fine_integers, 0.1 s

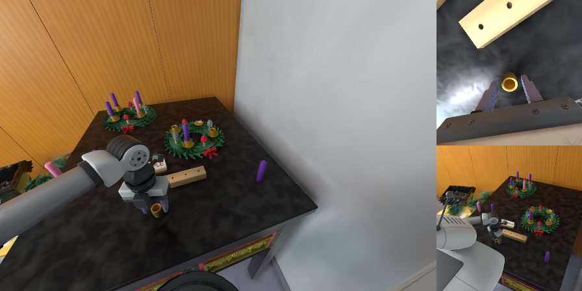R 543 80 35, 0 0 -100, -26 -97 0, 50. Base. Head -18 38. Camera 252 -27 470, 75 -25 -62, -31 -95 0
54334,8013,3473,-31132,4103,33,5013,0,0,0,-3181,6654

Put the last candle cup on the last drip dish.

54352,8029,2433,-31119,4227,27,5013,-15,23,1,-3175,6652
